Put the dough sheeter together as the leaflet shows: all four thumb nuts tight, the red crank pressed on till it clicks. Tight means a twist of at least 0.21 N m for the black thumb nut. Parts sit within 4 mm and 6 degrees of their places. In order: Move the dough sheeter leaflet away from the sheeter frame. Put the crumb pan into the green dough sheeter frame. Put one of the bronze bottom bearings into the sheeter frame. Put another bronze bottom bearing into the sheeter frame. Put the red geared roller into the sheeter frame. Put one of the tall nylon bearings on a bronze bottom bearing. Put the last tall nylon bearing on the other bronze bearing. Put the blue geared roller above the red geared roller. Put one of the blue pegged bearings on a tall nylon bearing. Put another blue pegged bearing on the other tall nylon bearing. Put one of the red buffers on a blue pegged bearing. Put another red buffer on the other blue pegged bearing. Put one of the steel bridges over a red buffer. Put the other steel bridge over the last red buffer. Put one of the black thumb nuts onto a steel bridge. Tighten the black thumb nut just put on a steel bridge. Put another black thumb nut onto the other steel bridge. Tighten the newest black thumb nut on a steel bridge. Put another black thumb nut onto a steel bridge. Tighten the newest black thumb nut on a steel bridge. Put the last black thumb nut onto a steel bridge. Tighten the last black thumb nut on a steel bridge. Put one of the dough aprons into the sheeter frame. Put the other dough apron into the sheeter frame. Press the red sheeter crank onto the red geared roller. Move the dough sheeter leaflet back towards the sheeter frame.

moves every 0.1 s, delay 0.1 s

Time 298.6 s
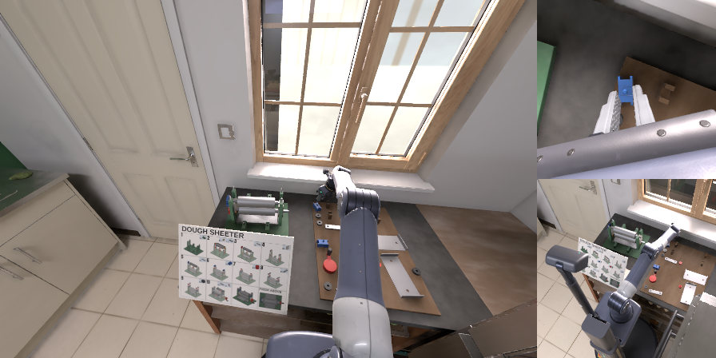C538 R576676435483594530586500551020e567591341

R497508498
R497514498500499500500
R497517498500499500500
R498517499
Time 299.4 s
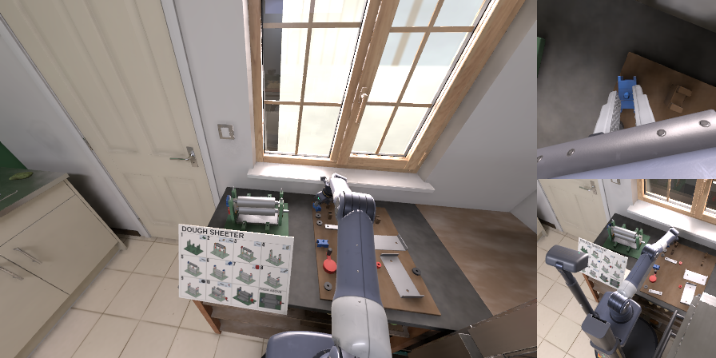C538 R575687435482594529585500553020e567597343

R500500499
hold
hold
R500499499500499500480
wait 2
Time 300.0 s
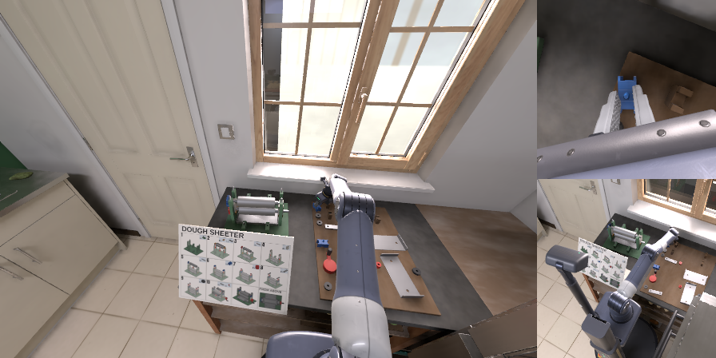C538 R575687435482594529585500553012e567597343

hold
hold
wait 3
R500497499
R500493499
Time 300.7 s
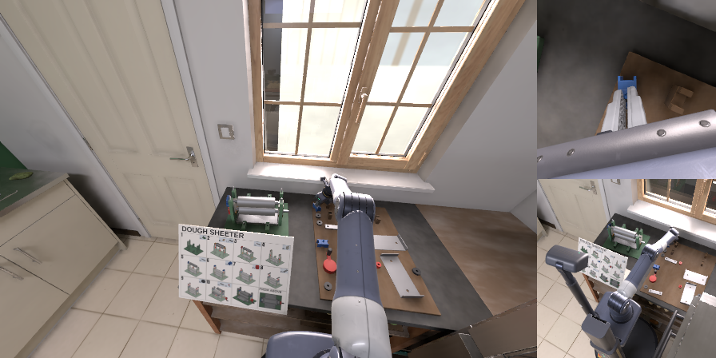C538 R575687435482594529585500553007e567597343

R499486499
R497475500500501500500
R490466501
R477463503499501500500
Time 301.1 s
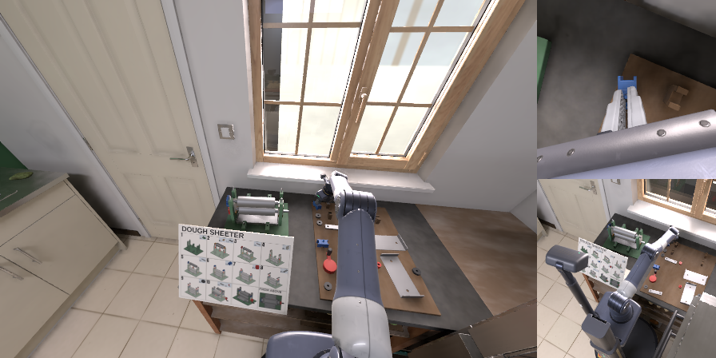C538 R574679435482594529585500552007e565591341

R464465506498502500500
R452471507498503499500
R444476506498503499500
R440478505498504500500
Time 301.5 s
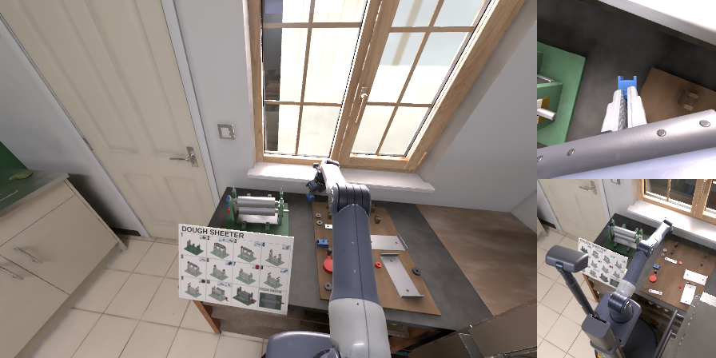C538 R556666438484595527587500550007e554586341

R440478503498504500500
R439478500499504499500
R440478497500505499500
R441478495500505500500
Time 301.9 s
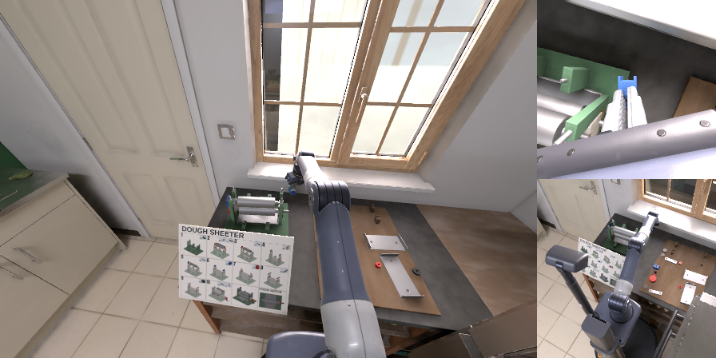C538 R530656439487596526590500544007e540583340

R440478493500505500500
R441478491500505499500
R441478487500505499500
R442478485501506500500
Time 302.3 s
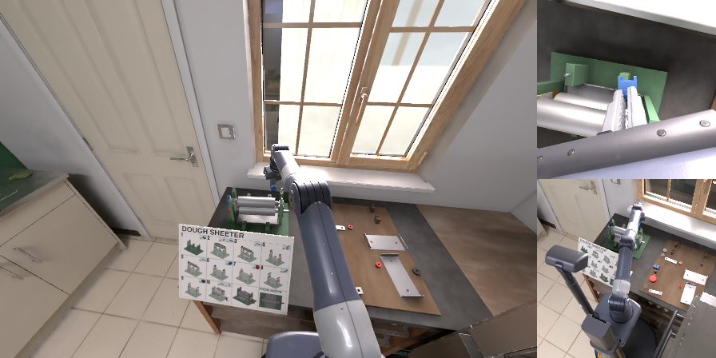C538 R503647436490596527593499536007e526581337

R443478483502506500500
R444478481502506500500
R445478479502506501500
R448481477502506501500
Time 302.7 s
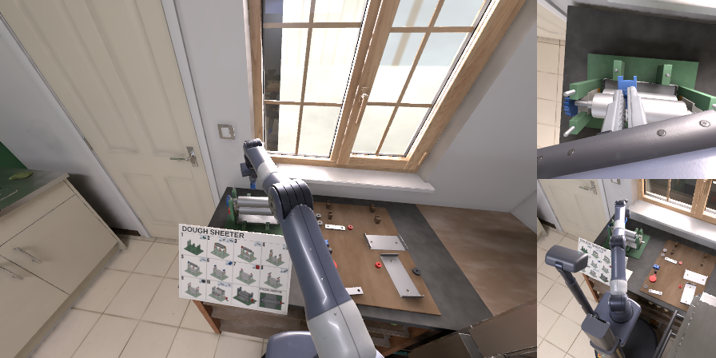C538 R478638429493595530596499528007e513579332

R454488478502506501500
R466501482502504501500
R478512488502503501500
R490519493
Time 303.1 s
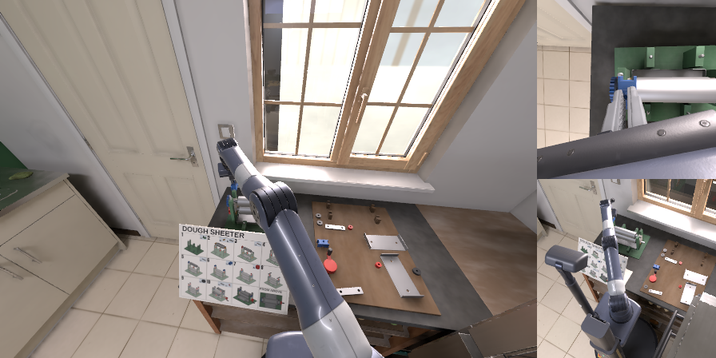C538 R460636421494594534598499520007e506577327

R497520497
R500515499
R501508499
hold
